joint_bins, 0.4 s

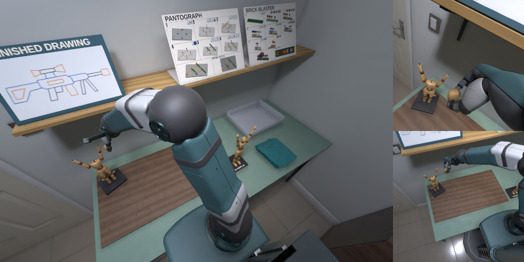R joints -28 21 106 13 27, 569 308 404, -4 29 -96, 99 12 0, 16, tips 15 24 124, 16 64 126, 6 45 62. Torso joints 755. Base. Head -28 47. Camera 10 136 947, 61 -32 -73, -46 -89 0

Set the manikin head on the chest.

117 179 71 134 129 1 128 128 128 128 128 128 128 128 128 128 128 128 128 128 128
